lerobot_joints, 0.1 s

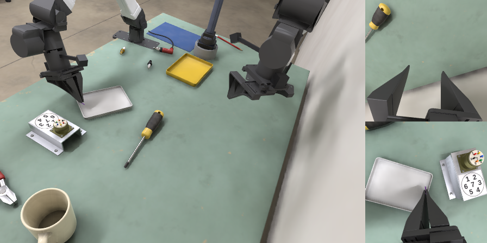R joints -8 34 88 46 65 97, 529 -251 41, 25 39 -89, 96 -24 17, 2. L joints 12 28 59 87 89 52, 428 182 166, 10 -4 -99, -64 76 -10, 75. Camera 974 135 555, -69 -12 -71, -32 94 15
{"right_j1.pos": -7.6, "right_j2.pos": 34.0, "right_j3.pos": 87.9, "right_j4.pos": 45.5, "right_j5.pos": 65.5, "right_j6.pos": 97.1, "right_grip.pos": 3, "left_j1.pos": 12.1, "left_j2.pos": 28.1, "left_j3.pos": 58.8, "left_j4.pos": 87.0, "left_j5.pos": 88.9, "left_j6.pos": 52.4, "left_grip.pos": 100}

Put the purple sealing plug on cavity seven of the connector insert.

{"right_j1.pos": -7.4, "right_j2.pos": 32.4, "right_j3.pos": 86.9, "right_j4.pos": 39.0, "right_j5.pos": 65.5, "right_j6.pos": 84.0, "right_grip.pos": 0, "left_j1.pos": 12.1, "left_j2.pos": 28.1, "left_j3.pos": 58.8, "left_j4.pos": 87.0, "left_j5.pos": 88.9, "left_j6.pos": 52.4, "left_grip.pos": 100}
